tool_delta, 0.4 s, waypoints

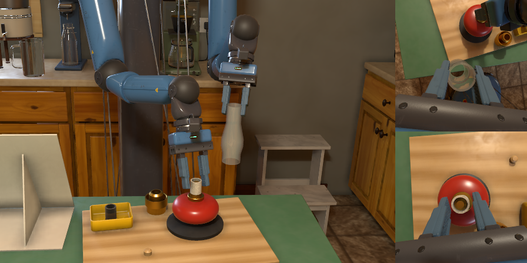R 10 516 1035, 15 90 -40, -93 0 -36, 38. L 107 386 1200, -11 89 -44, -97 0 24, 39. Base. Camera 643, 1 35 94, 100 -3 0

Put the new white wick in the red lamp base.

R478522447500492503540 L500500499500500500491 B500500500
